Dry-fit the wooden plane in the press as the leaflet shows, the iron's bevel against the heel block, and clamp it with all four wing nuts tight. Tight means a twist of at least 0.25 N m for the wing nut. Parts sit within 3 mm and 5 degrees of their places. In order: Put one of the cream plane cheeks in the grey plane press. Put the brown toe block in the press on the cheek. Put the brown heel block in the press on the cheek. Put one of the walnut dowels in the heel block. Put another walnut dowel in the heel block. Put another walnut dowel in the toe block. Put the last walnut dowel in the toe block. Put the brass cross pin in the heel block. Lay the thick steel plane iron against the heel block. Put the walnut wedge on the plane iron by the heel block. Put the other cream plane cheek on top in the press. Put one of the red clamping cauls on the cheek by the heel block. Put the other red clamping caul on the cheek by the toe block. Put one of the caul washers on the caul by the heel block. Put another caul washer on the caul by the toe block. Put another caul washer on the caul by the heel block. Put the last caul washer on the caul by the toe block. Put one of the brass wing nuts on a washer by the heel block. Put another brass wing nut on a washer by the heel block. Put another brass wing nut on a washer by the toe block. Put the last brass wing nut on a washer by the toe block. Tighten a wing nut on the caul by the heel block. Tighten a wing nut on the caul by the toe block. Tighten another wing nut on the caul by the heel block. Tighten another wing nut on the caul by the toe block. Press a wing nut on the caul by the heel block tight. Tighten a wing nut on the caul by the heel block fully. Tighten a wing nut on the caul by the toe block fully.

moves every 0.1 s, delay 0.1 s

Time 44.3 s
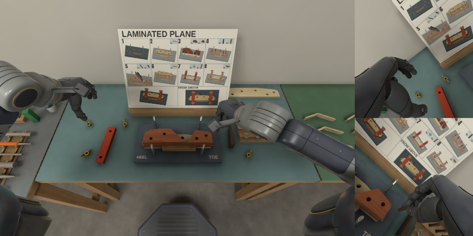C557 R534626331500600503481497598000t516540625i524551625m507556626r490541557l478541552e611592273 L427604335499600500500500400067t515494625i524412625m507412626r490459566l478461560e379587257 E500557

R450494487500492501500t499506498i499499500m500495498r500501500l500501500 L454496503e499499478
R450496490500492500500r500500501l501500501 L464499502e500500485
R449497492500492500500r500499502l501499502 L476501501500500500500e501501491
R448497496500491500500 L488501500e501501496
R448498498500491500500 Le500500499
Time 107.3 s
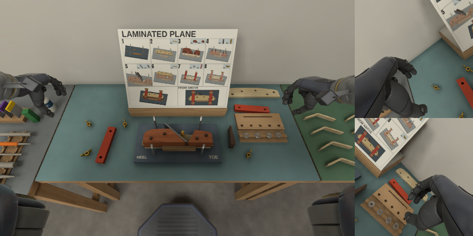C557 R586608336500600501470499595025t515527624i524567626m506567626r490541566l478540559e625547240 L405603337500600500500500400067t515494625i524412625m507412626r490459566l478461560e378587246 E500557

R482516497501482501500e502518508
R483516497500482501500e502521509
R484516497500482500500e501522511
R484516498501481500500e500521513
R483516498501481500500
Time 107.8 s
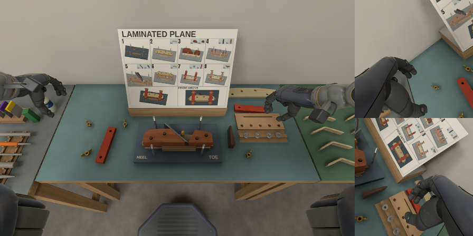C557 R578616335499600501442499582025t515527624i524567626m506567626r490541566l478540559e626556244 L404603337500600500500500400067t515494625i524412625m507412626r490459566l478461560e378587246 E500557

R483517497500482500500
R483517497500482500500
R483517497500482501500
R483517497500482501500e497514518
R483517497500482500500
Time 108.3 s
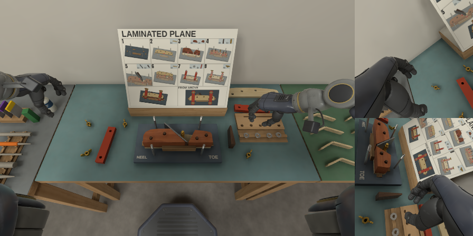C557 R568626334498600501417498556025t515527624i524567626m506567626r490541566l478540559e625567251 L405603337500600500500500400067t515494625i524412625m507412626r490459566l478461560e378587246 E500557

R483517498501482500500
R483517498501481501500
R484518497500481500500
R484518497500482500500e493510522
R485517498500484500500e493508521
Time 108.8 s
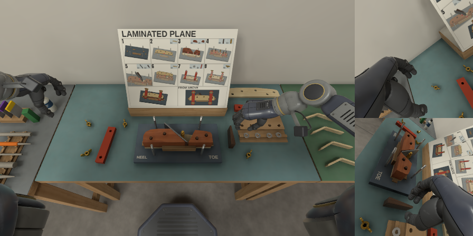C557 R559636333497600501403497523025t515527624i524567626m506567626r490541566l478540559e622574262 L405603337500600500500500400067t515494625i524412625m507412626r490459566l478461560e378587246 E500557

R488516498500487500500e492510518
R493516498500492500500e494509511
R497515499e496507505
R499509499
hold
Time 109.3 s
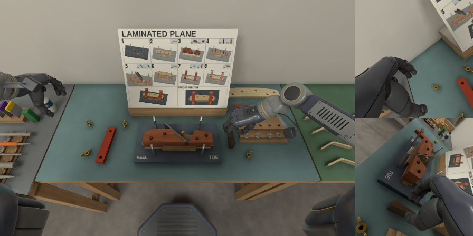C557 R553645332497600500400497504025t515527624i524567626m506567626r490541566l478540559e619579270 L405603337500600500500500400067t515494625i524412625m507412626r490459566l478461560e378587245 E500557

hold
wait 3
R501499500
hold
R500499499500499501500
R500499499
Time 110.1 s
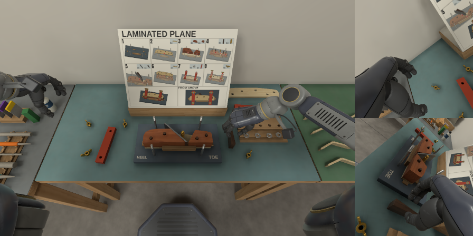C557 R553646333497600500400497504025t515527624i524567626m506567626r490541566l478540559e619580270 L405603337500600500500500400067t515494625i524412625m507412626r490459566l478461560e378587245 E500557

R500499499500500500500
R500500499
R502505500500501500500
R503511501500502500500
R502514501500502500500
